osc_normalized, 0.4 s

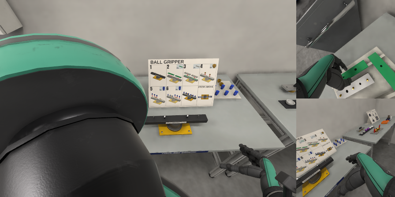R 383 45 176, -1 76 -65, 100 2 -1, 96, tips 15 -12 123, 21 106 124, 4 106 125, -13 107 122, -28 104 102. L 110 734 40, 39 -23 -89, 78 -44 46, 15, tips 15 -26 125, 15 -67 125, 6 -44 75, -10 -40 66, -21 -39 59. Base. Head 58 46. Camera 44 69 636, 37 59 -72, 85 -53 0

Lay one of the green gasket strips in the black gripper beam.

[0.000, 0.000, 0.000, 0.000, 0.000, 0.000, -1.00, 0.000, 0.000, 0.000, 0.000, 0.000, 0.000, 0.000, 0.000, 0.000, 0.000, 0.000, 0.000, 0.000, 0.000, 0.000, 0.004, 0.000, -0.015, 0.000, 0.000, 0.000, 0.70, 0.000, 0.000, 0.000, 0.000, 0.000, 0.000, 0.000, 0.000, 0.000, 0.000, 0.000, 0.000, 0.000, 0.000, 0.000, 0.000, 0.000, 0.000, 0.000, 0.000]
